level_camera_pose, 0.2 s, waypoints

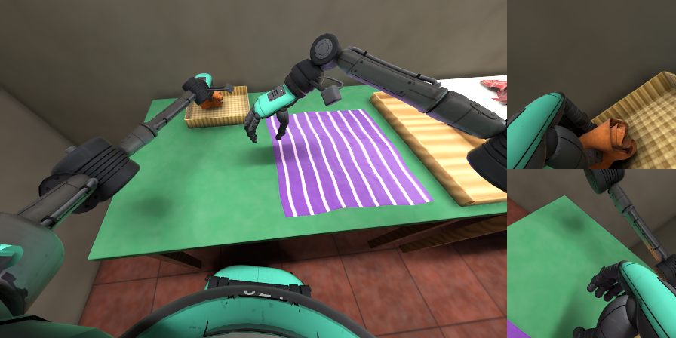R 33 333 344, -3 100 -1, -99 -3 -11, 52, tips 15 14 125, 21 80 125, 4 80 126, -12 81 122, -28 83 109. L -186 405 677, -5 88 47, 10 48 -87, 8, tips 10 -26 124, 21 -50 125, 2 -50 127, -12 -49 122, -28 -49 109. Base. Head 5 47. Camera 474, -1 82 58, 100 1 0
R508583336497600499401497489052t500500500i500500500m500500500r500500500l500500500 L454601419495588547510548413008t500500500i500500500m500500500r500500500l500500500 B500500500 E500500

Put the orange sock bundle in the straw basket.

L454605414495592540511540409000t510452477i497525487m503515491r501507497l500499500 E501499
